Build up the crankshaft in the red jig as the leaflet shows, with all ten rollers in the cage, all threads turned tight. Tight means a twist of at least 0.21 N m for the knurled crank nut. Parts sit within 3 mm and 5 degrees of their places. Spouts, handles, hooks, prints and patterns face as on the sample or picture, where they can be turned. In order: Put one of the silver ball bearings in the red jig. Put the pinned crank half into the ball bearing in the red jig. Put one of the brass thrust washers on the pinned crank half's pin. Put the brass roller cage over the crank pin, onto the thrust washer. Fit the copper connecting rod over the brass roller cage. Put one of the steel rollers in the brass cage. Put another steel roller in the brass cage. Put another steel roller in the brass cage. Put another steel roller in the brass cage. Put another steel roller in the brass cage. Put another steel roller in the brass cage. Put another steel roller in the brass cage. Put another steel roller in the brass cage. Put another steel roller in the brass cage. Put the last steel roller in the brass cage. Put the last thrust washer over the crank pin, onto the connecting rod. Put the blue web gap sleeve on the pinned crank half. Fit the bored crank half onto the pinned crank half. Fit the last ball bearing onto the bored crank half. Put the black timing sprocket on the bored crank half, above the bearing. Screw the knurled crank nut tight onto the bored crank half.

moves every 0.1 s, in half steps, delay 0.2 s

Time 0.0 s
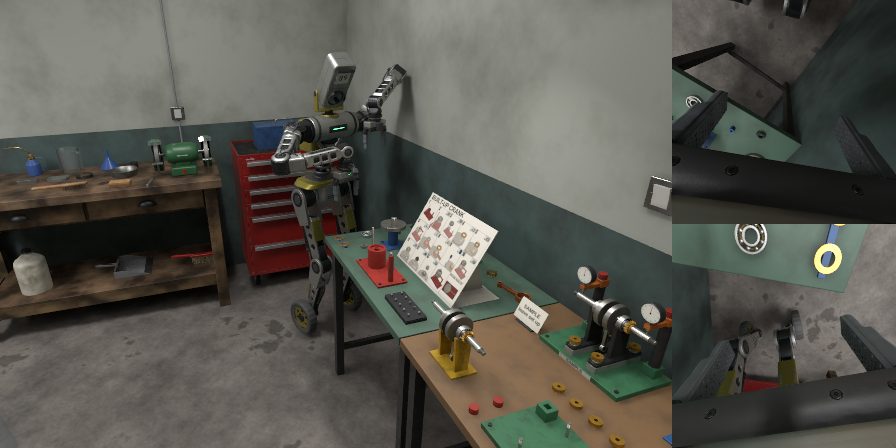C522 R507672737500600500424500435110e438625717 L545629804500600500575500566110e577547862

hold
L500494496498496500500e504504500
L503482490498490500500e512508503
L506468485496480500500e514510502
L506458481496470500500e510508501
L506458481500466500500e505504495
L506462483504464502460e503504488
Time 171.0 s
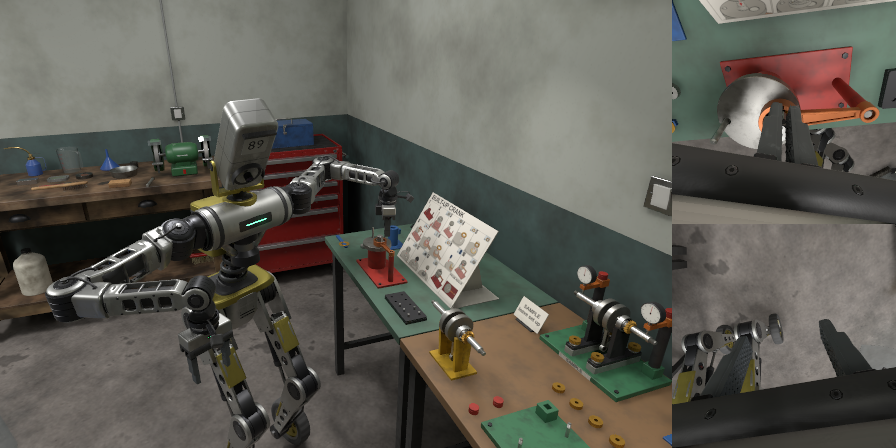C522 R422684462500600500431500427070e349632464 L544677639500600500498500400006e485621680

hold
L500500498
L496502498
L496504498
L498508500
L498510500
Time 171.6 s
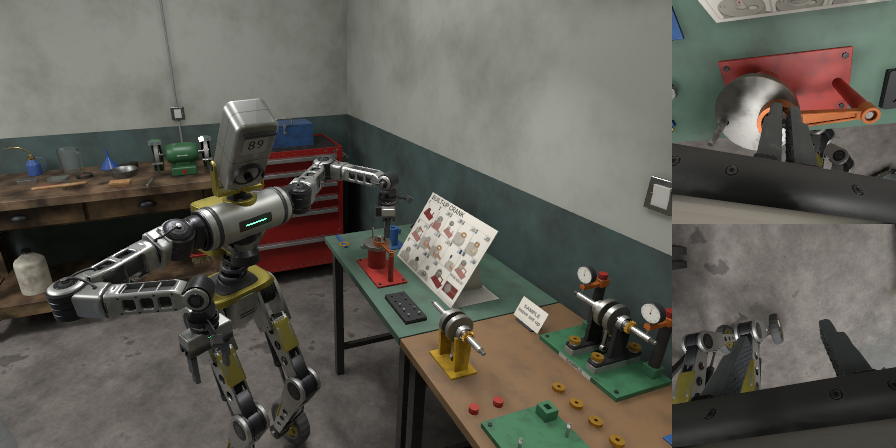C522 R422684462500600500431500427070e349632464 L544677638500600500498500400006e484621680

L498510500
L500510500
L502508500
L500506500
L500502500
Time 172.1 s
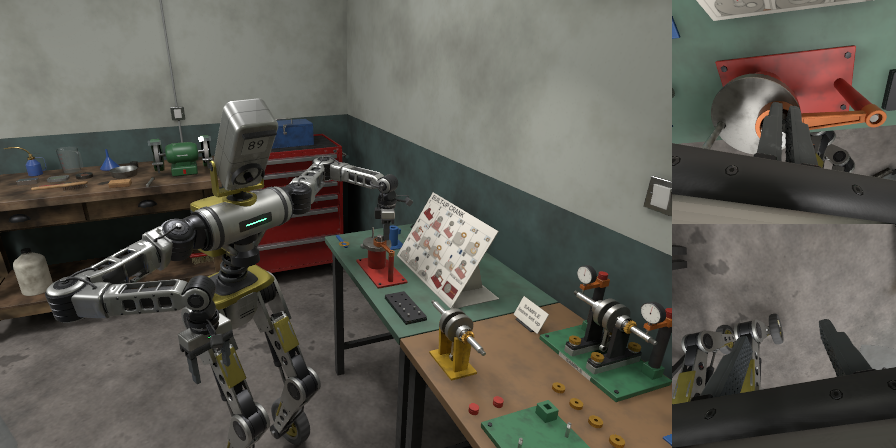C522 R422684462500600500431500427070e349632464 L543680638500600500498500400006e484621680

hold
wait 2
L500500500500500500510
L500500500500500500508
hold
hold
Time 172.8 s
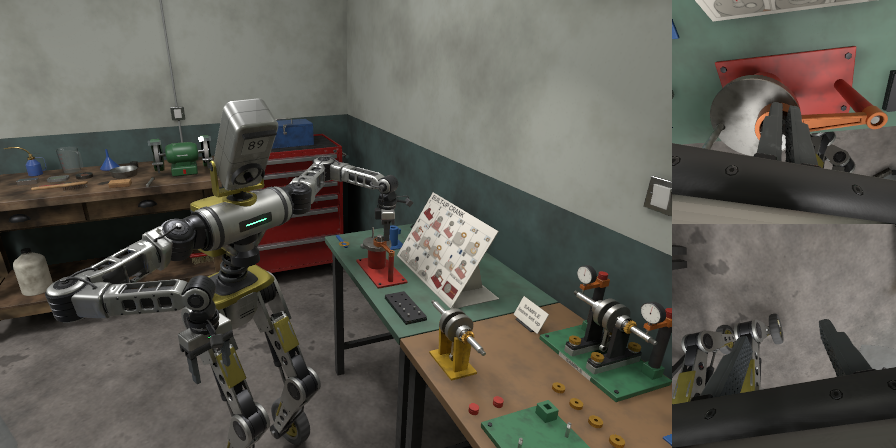C522 R422684462500600500431500427070e349632464 L543680638500600500498500400014e484621680

hold
hold
L500488500
L500472500
L499450492
L501440476500500500505
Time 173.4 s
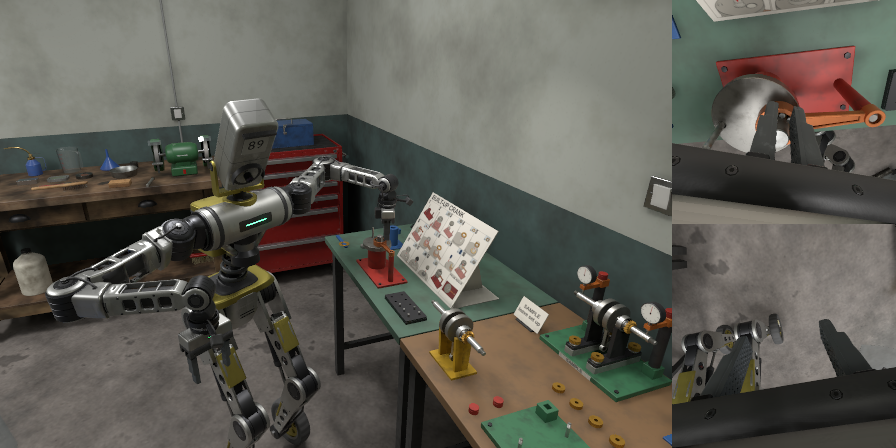C522 R422684462500600500431500427070e349632464 L543676638500600500498500400014e484621680

L503464444
L505498414500500502500e563508478
L505520400e574516471
L505528398
L505530398498498500500
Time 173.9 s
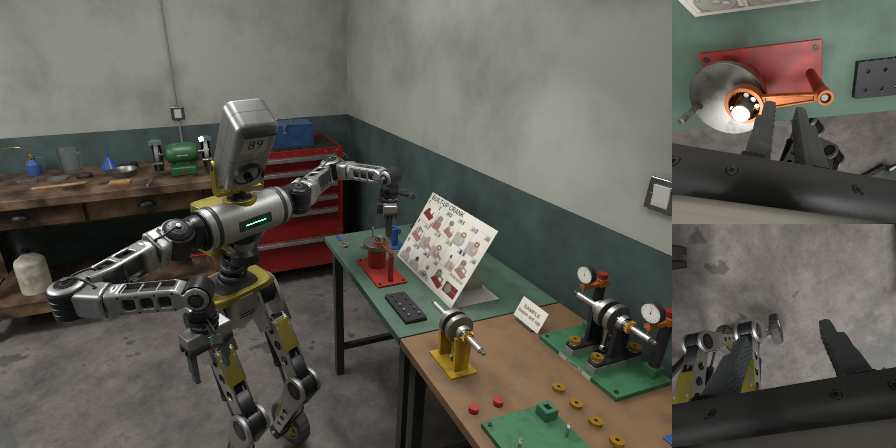C522 R422684462500600500431500427070e349632464 L544671621500600500498500400019e497622675

L505532400
L505532398
L505532400
L505532400500498500500
L505532400
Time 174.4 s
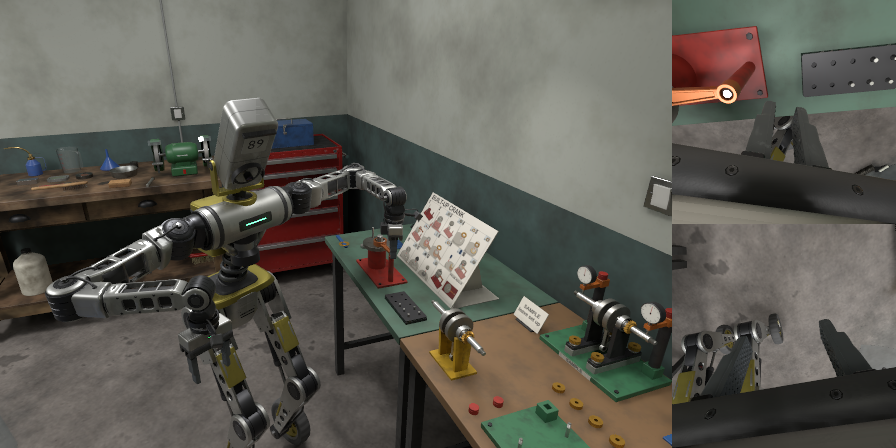C522 R422684462500600500431500427070e349632464 L545680593500600500499500400019e518626660

L506538408
L504548422
L503558448
L502562472
L501558488
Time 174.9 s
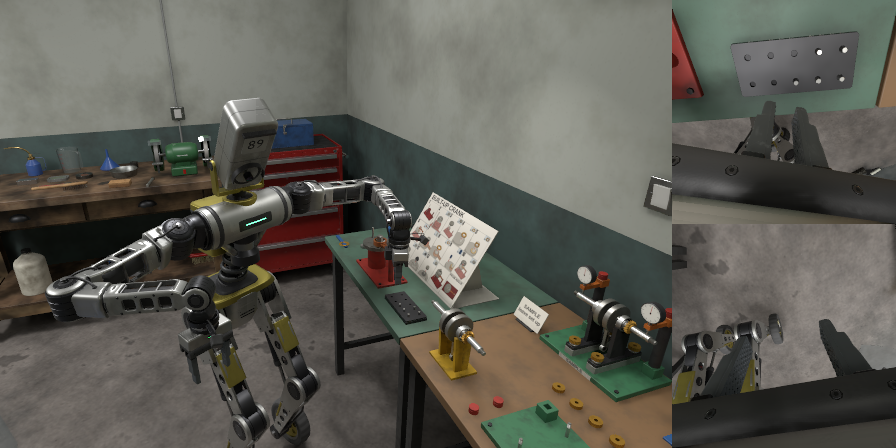C522 R422684461500600500431500427070e349632464 L546692571499600500499500400019e531632641

L500548498
L500530500
L498514500
hold
hold
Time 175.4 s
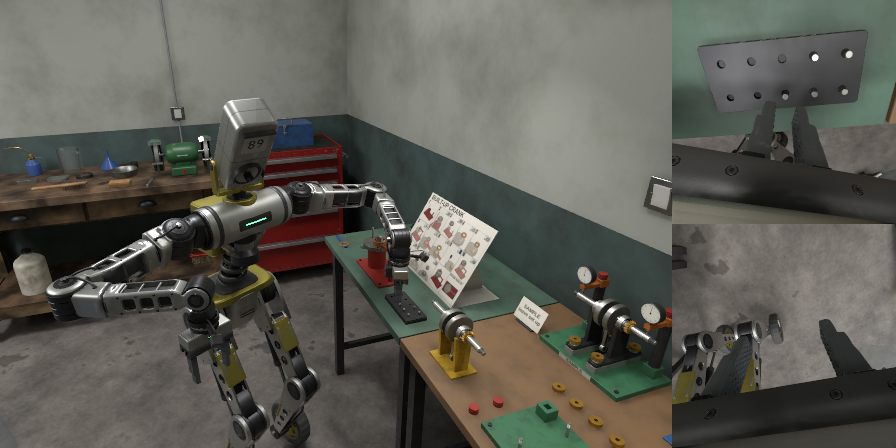C522 R422684462500600500431500427070e349632464 L546703569500600500499500400019e531636639

hold
L502510500
L502522500
L502526500500498500500
L502524502
L500514502
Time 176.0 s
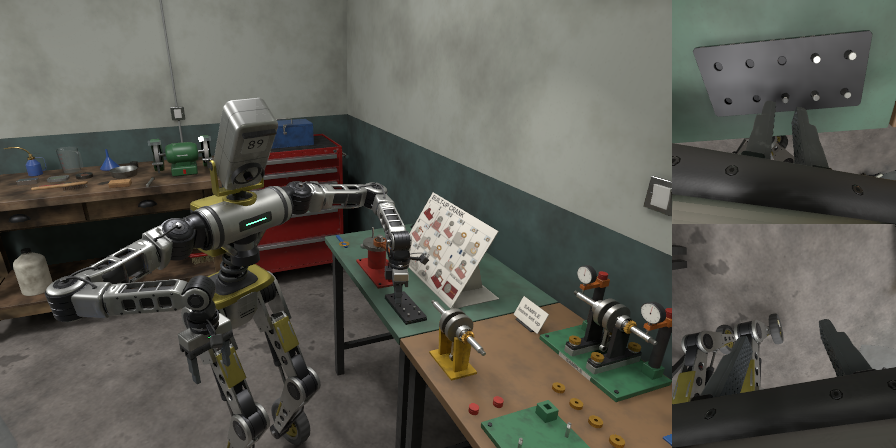C522 R422684462500600500431500427070e349632464 L546706569500600500500500400019e531637638

L500504500
hold
L500500500500500500488
hold
hold
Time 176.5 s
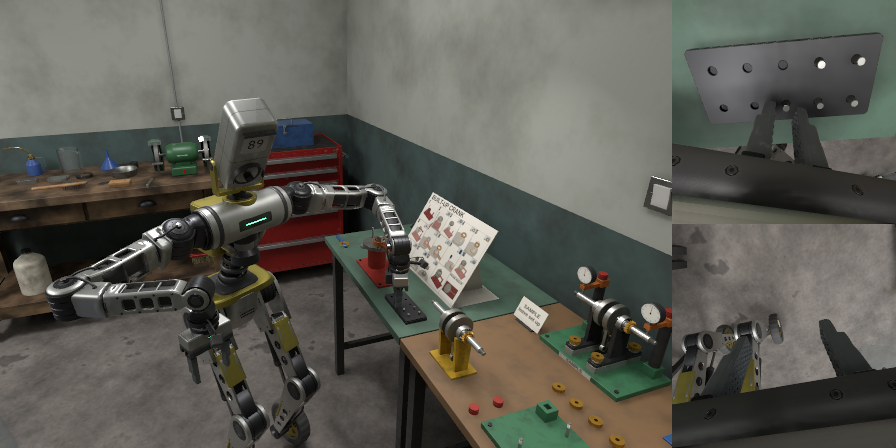C522 R422684462500600500431500427070e349632464 L546709569500600500500500400014e531637638

L500500500500500500497
hold
hold
L500500500500500500506
hold
hold
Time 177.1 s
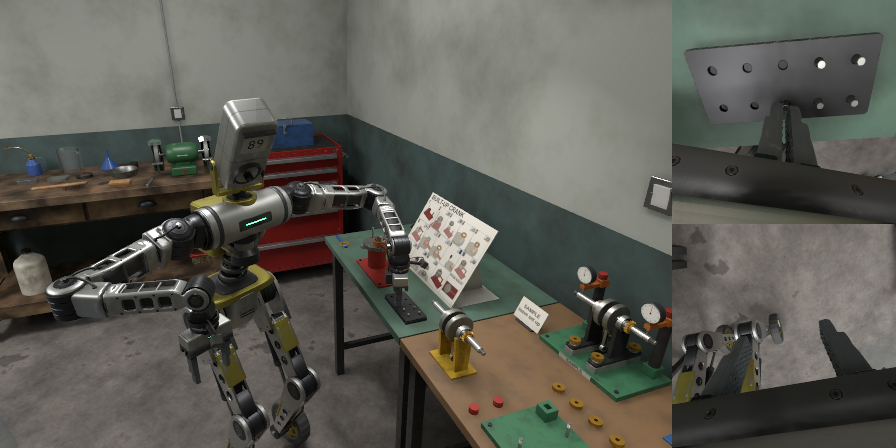C522 R422684462500600500431500427070e349632464 L546709569500600500500500400006e531637638

hold
hold
L500486500
L500470502
L499446510
L495430522
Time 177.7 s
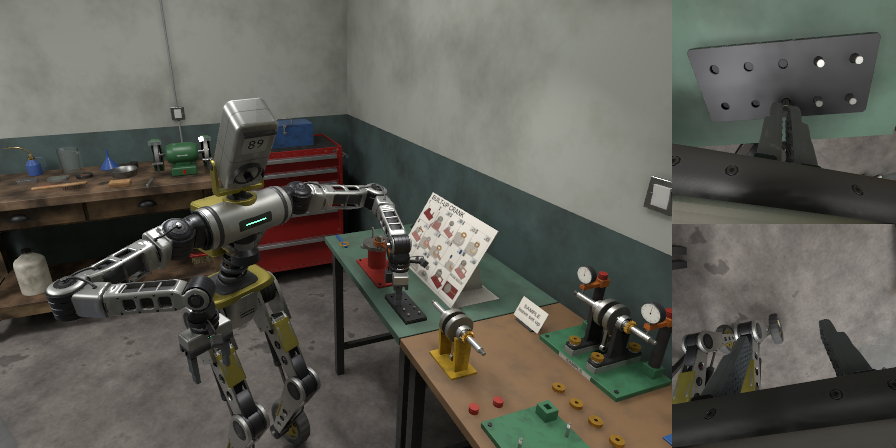C522 R422684462500600500431500427070e349632464 L546706570500600500500500400006e531636639

L488430549
L483438574500502500500
L479446588
L476452594
L478454596
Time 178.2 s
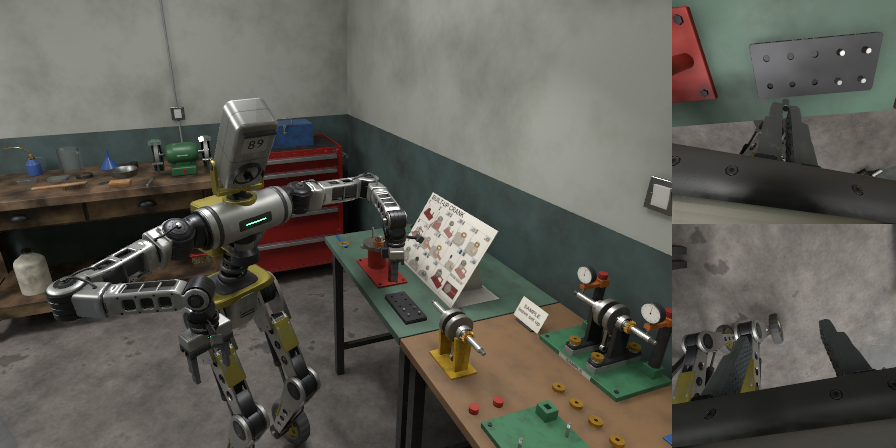C522 R422684462500600500431500427070e349632464 L543688585501600499500499400006e522628654

L478454596e423480571
L478454596502502500500e416484562
L478454596e410488557
L478454596e407486549
L478454594e408490539
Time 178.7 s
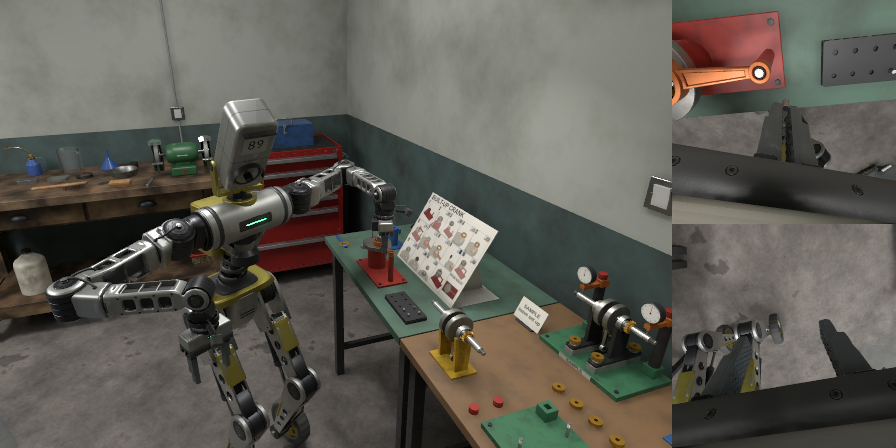C522 R422684462500600500431500427070e349632464 L537675611501600500499500400006e500622674

L478456594e411496531
L478466592500502502500
L483502574
L490536549
L497548524
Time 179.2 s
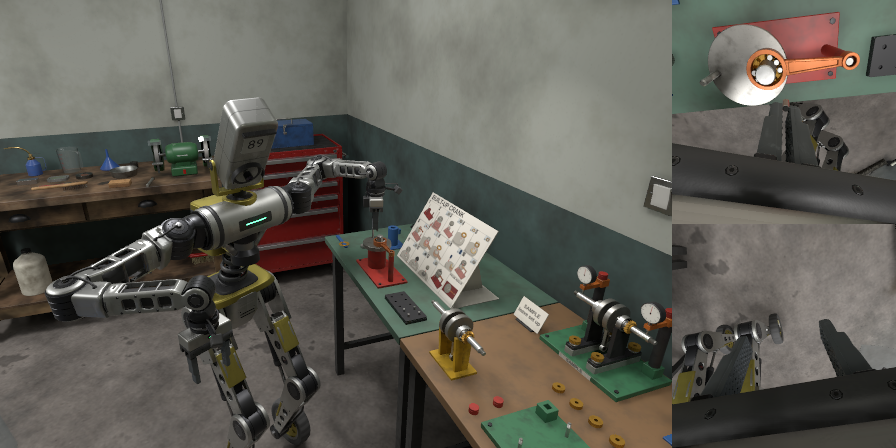C522 R422684462500600500431500427070e349632464 L531667636500600499498499400006e476621682

L499546508
L500532500
L500516500e500508500
L500506500
hold
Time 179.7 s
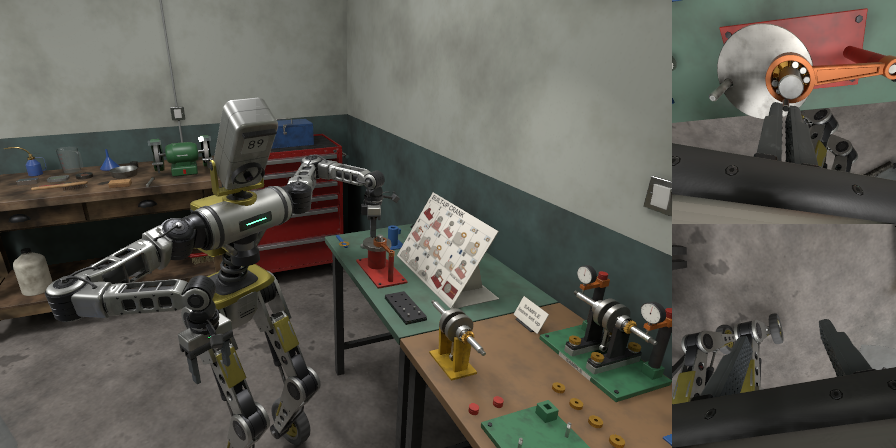C522 R422684462500600500431500427070e349632464 L531677639500600500498500400006e473621682

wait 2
L502500500
L506502499500500498500
L506504499
L504508499
L502510500
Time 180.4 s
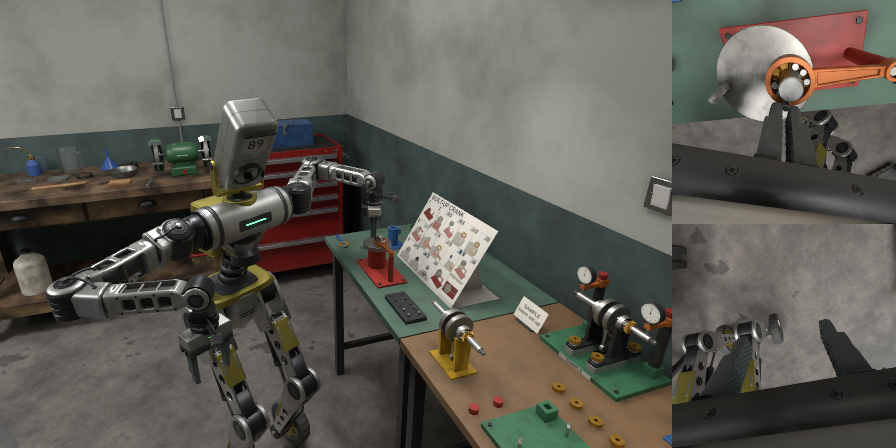C522 R422684462500600500431500427070e349632464 L531677639501600500498500400006e473622682

L500512500
L500510500
L500508500502500500500
L500506500
hold
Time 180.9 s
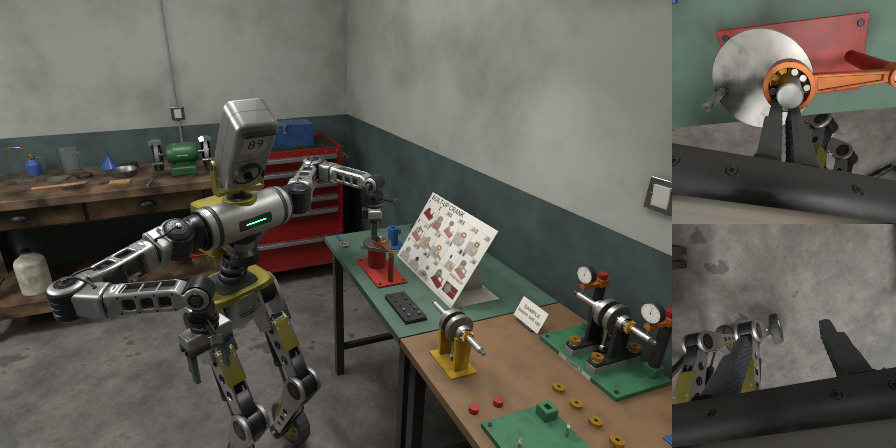C522 R422684462500600500431500427070e349632464 L532680639501600500498500400006e474621682

hold
hold
L500500500500500500510
L500500500500500500508
hold
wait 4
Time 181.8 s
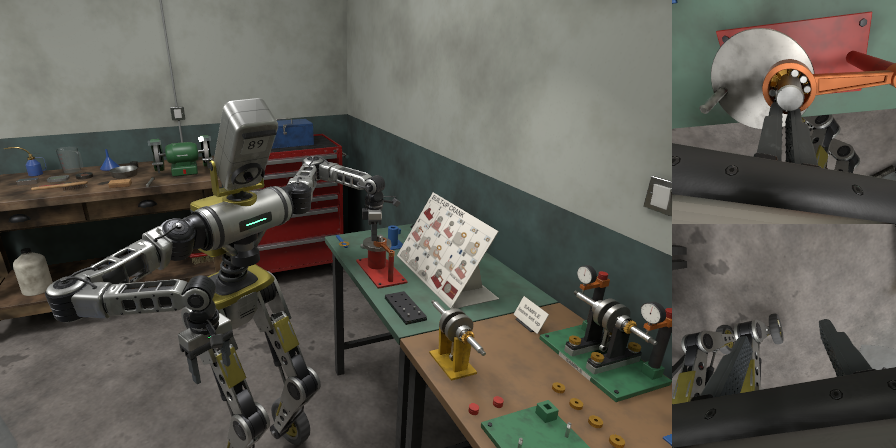C522 R422684462500600500431500427070e349632464 L532680639500600501498501400014e474621682

hold
L500488500
L500472498
L503452492500498500500
L508440481500494500505
L520460452500486500500e554502491
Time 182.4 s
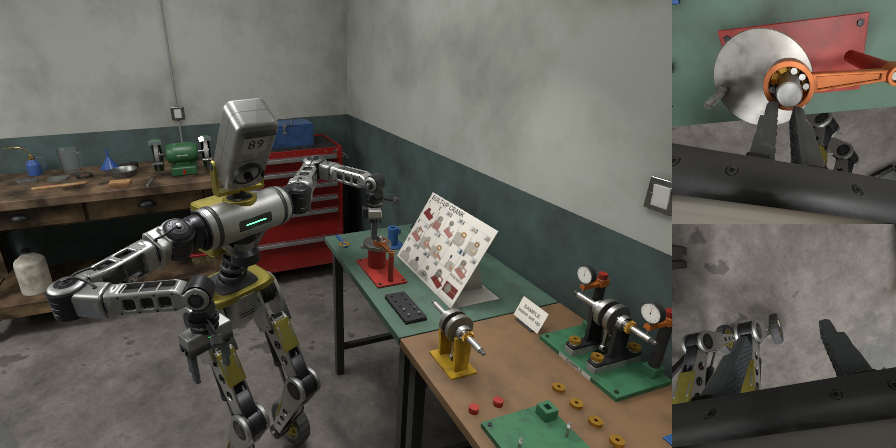C522 R422684462500600500431500427070e349632464 L532676638500600501498501400014e475621682

L532490423500480500500e585506480
L540514408500478500500e598508472
L540524406500476500500
L538528408498476500500
L538528408498476500500
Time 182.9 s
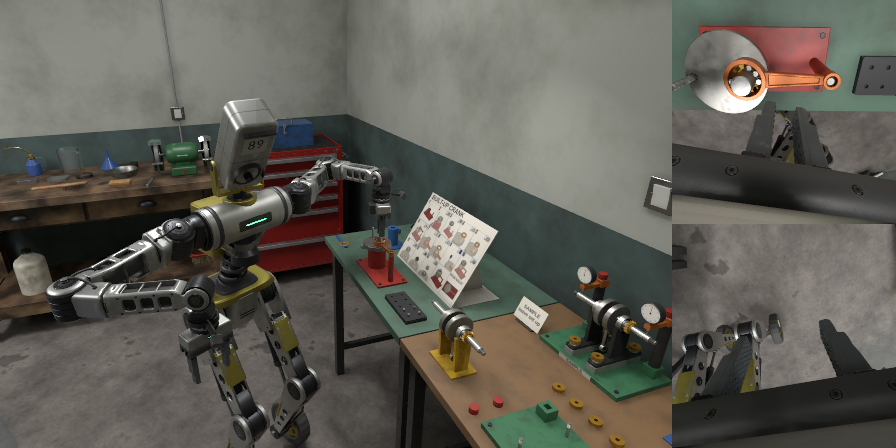C522 R422684462500600500431500427070e349632464 L540672618500600501516501401019e496622675

L538528406500476500500
L538528406500476500500
L540526408498476500500
L540526408498476500500
L538526408500476498500
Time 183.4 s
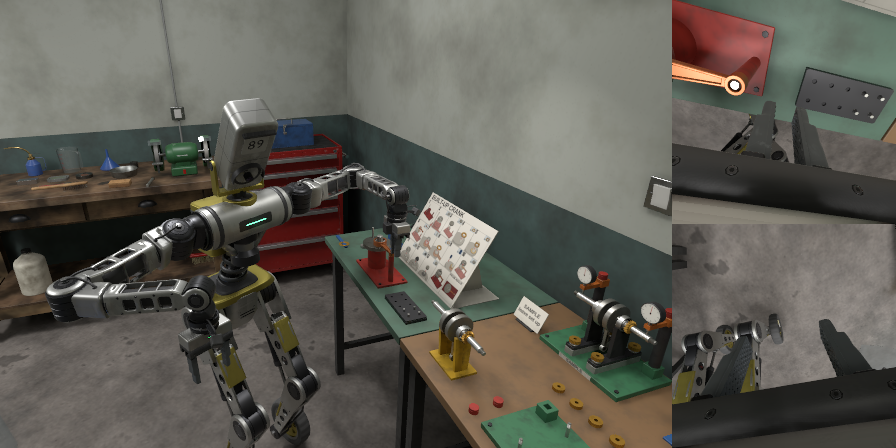C522 R422684462500600500431500427070e349632464 L549679595500600500536501407019e520627658

L538530408500476498500
L535536416498478500500e542518421
L529544429498482500500
L520554454498488498500
L511562477500494498500
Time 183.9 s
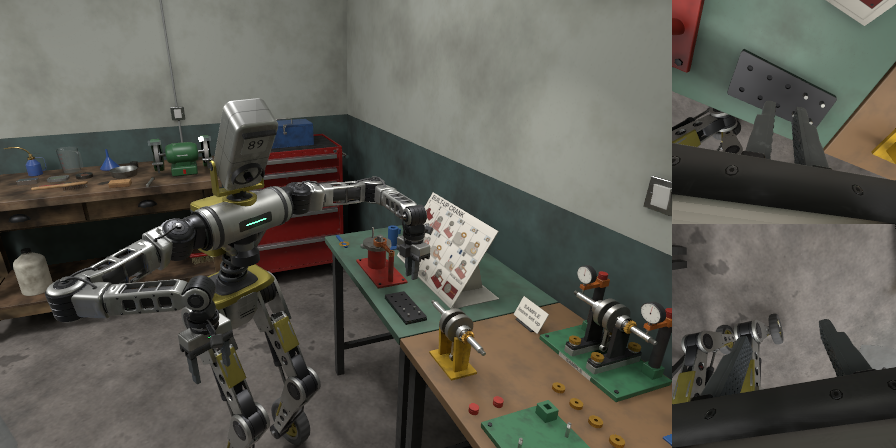C522 R422684462500600500431500427070e349632464 L560689569500600500557500418019e533633636

L505558493
L500546498
L500528500
L500514500
hold
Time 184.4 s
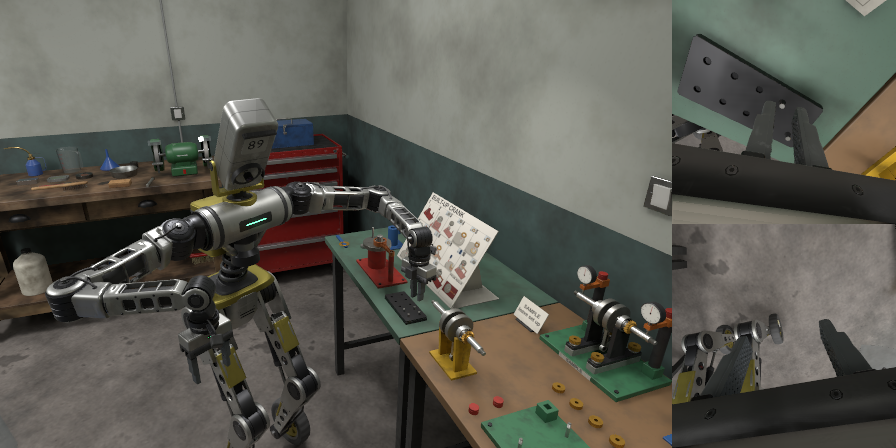C522 R422684462500600500431500427070e349632464 L561702566500600500559500419019e534637632

L500502502
hold
L500500500
L500502500
L500510500
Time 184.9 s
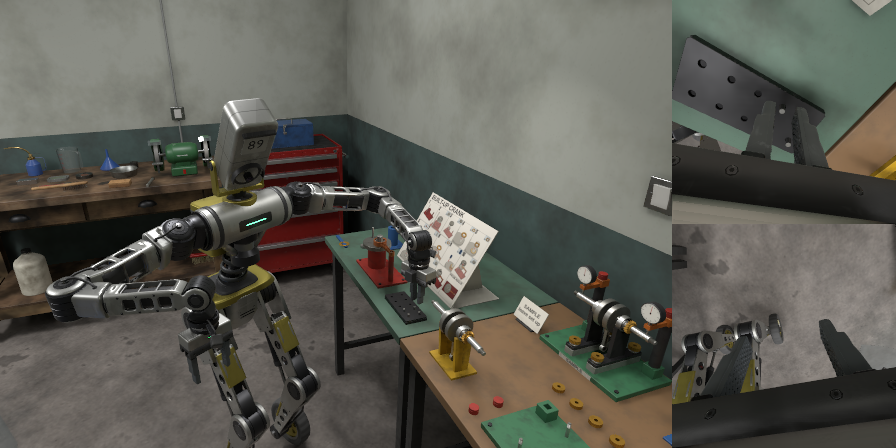C522 R422684462500600500431500427070e349632464 L561703566500600500559500419019e534638632

L500520500
L500526500
L500524500
L500514500
hold
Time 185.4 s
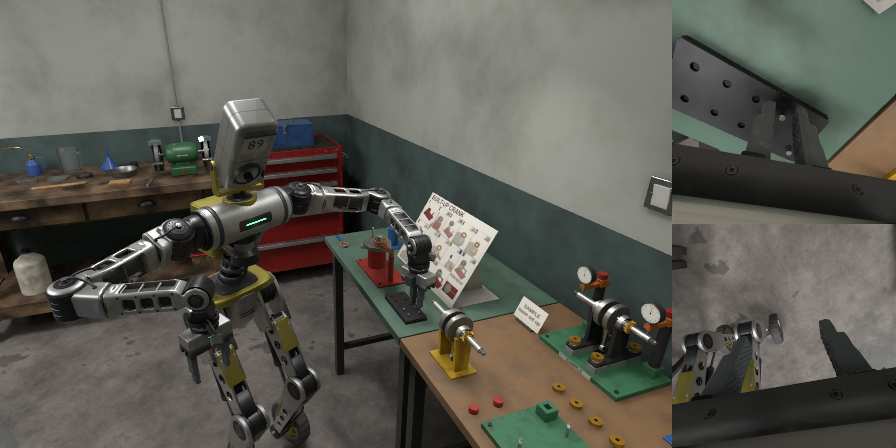C522 R422684462500600500431500427070e349632464 L561708566500600500559500419019e534639631

hold
L500500500500500502488
hold
hold
L500500500500500500497
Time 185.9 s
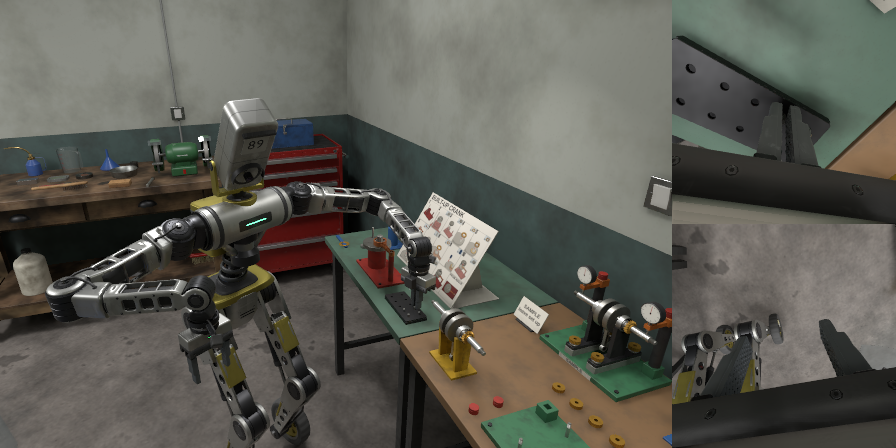C522 R422684462500600500431500427070e349632464 L561709566500600500559500419006e534639631

hold
hold
L500500500500500500506
hold
hold
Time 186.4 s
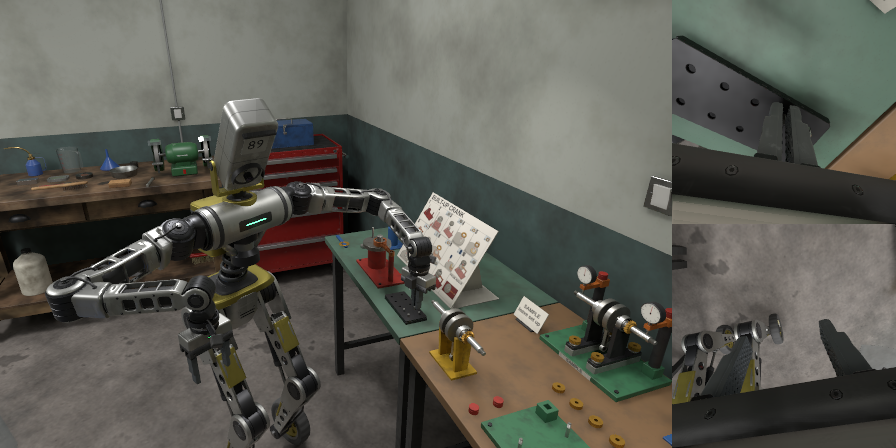C522 R422684462500600500431500427070e349632464 L561709566500600500559500419006e534640631

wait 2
L500486498
L500470500
L500446502
L497428508
L493422527
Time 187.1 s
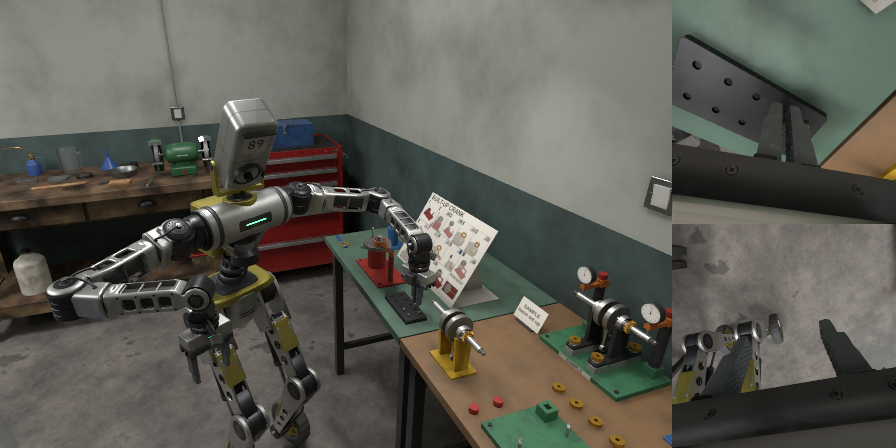C522 R422684462500600500431500427070e349632464 L561700566500600500559500419006e534638632

L487428553
L482440576500502500500
L476456592
L476462598
L476464598
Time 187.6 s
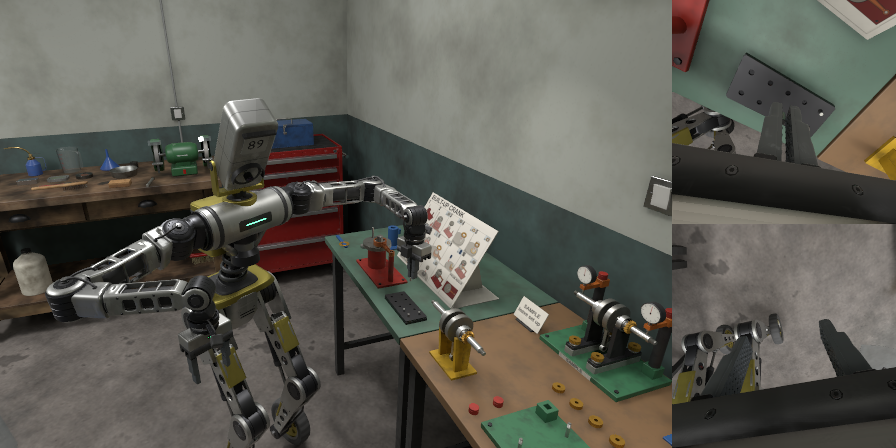C522 R422684462500600500431500427070e349632464 L558684582500600500558500419006e527630648

L476464598
L475464600
L477462600500502500500e425484565
L476462598
L476464598
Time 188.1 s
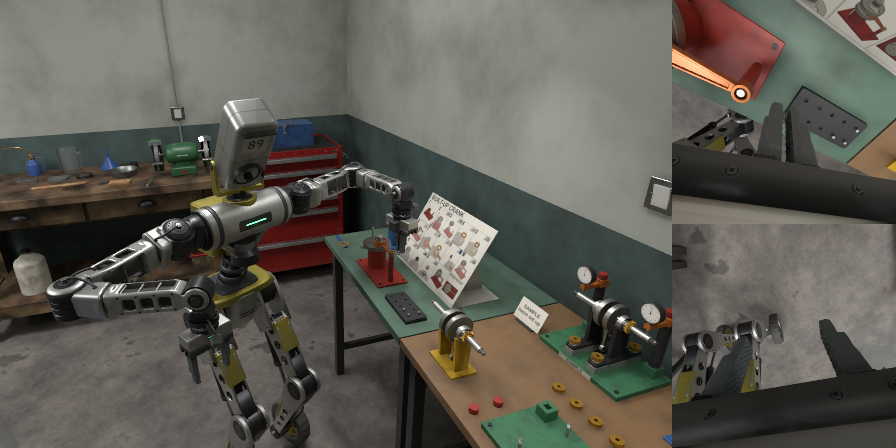C522 R422684462500600500431500427070e349632464 L551674609500600499558499418006e508623668

L476464598
L476466598
L478476594e428496527
L483508572e445500517
L488542547e465502510
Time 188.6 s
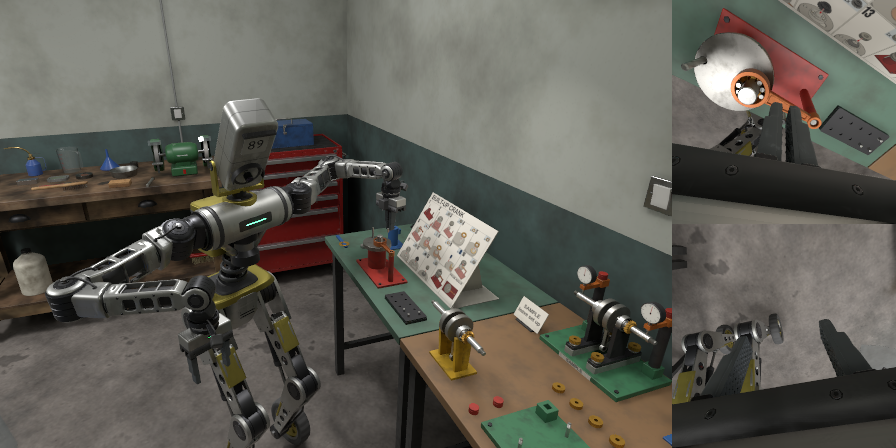C522 R422684462500600500431500427070e349632464 L544665636500600499558499418006e487621679

L495552524502502500500e477502507
L499548508
L500532500
L500516500
L500506500
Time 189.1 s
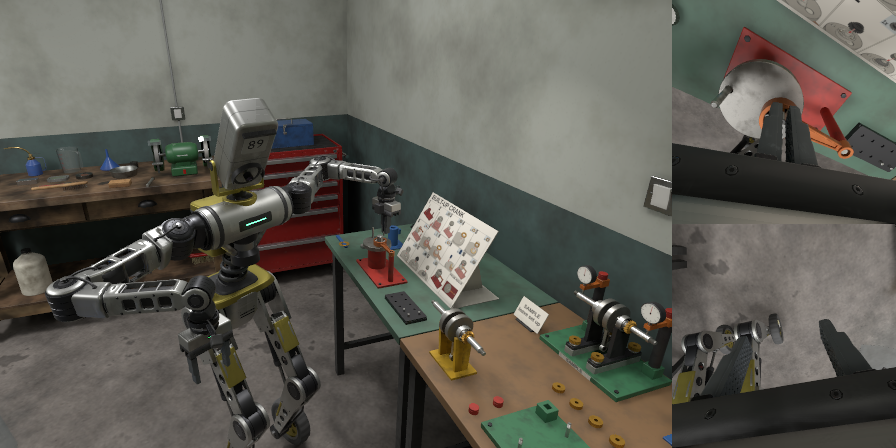C522 R422684462500600500431500427070e349632464 L543676643500600500557500418006e482621681

hold
hold
L500500498
L497502496
L497504496
L498508498500498500500
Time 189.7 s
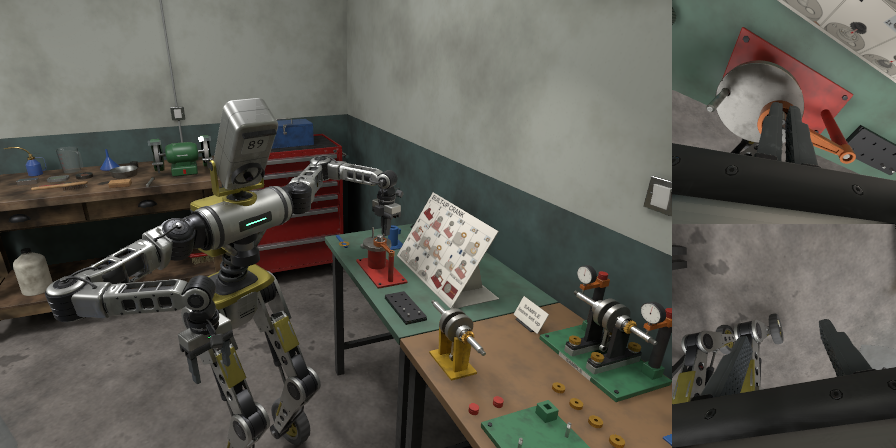C522 R422684462500600500431500427070e349632464 L543677642500600500557500418006e482621681

L500510500
L500510500
L500510500
L500508500
L500504500
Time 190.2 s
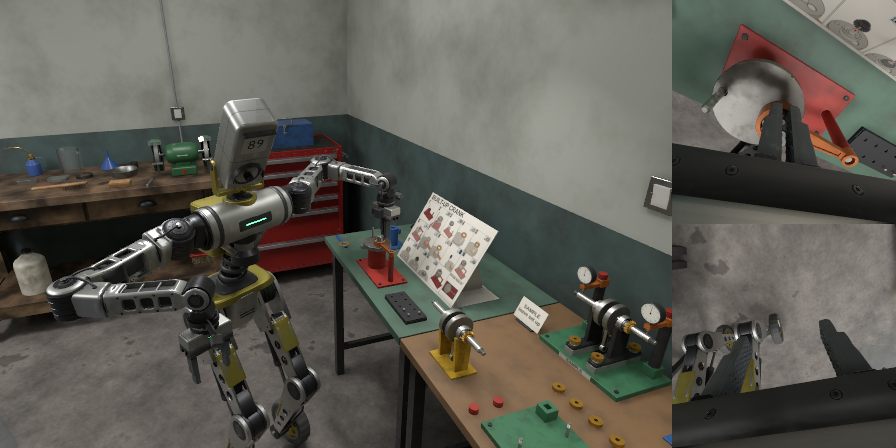C522 R422684462500600500431500427070e349632464 L542680642500600500558500418006e482621681

L500502500
hold
hold
L500500500500500500510
L500500500500500500508
hold
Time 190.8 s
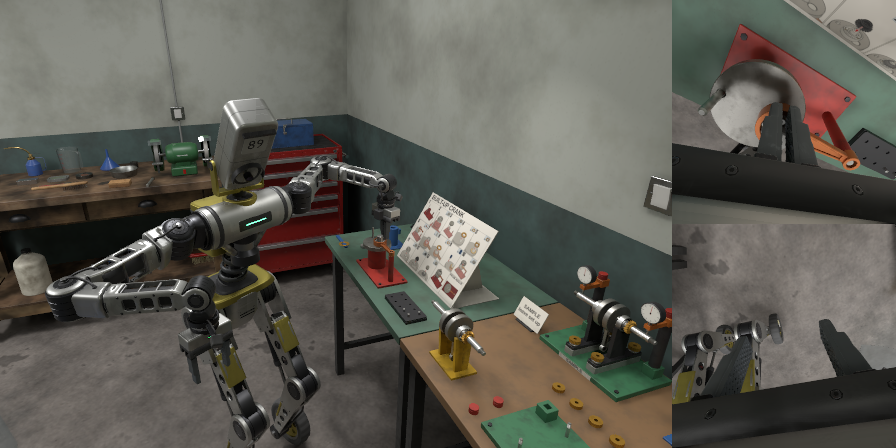C522 R422684462500600500431500427070e349632464 L542680642500600500558500418011e482621681

hold
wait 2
L500486500
L500470498
L501448488e506502499
L502438470500500500505e521504495
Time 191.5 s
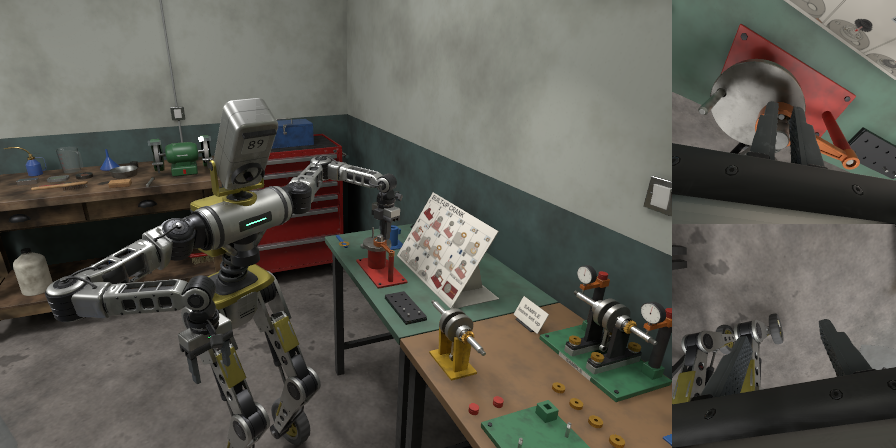C522 R422684462500600500431500427070e349632464 L542677642500600500558500418014e482621681

L506466438e544502487
L510504408e567506478
L511528395
L509534394
L507534394
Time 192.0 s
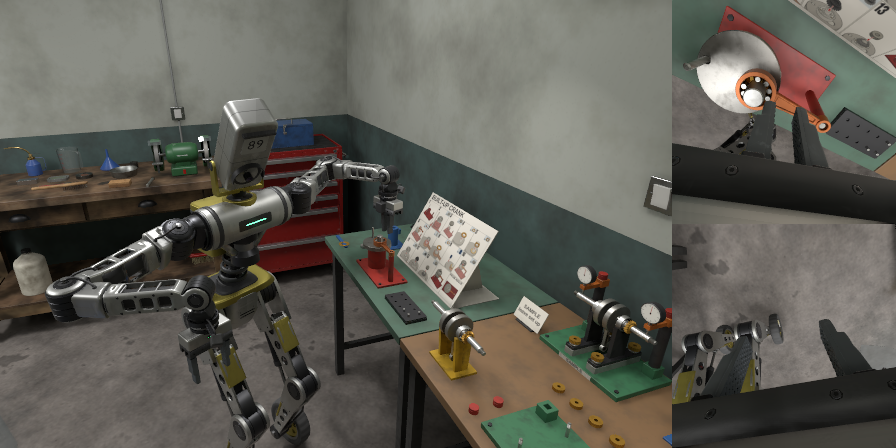C522 R422684462500600500431500427070e349632464 L544671626500600500558500418019e495622676

L509534394498498500500
L509534396
L509534396
L509534396500500500500
L511534397
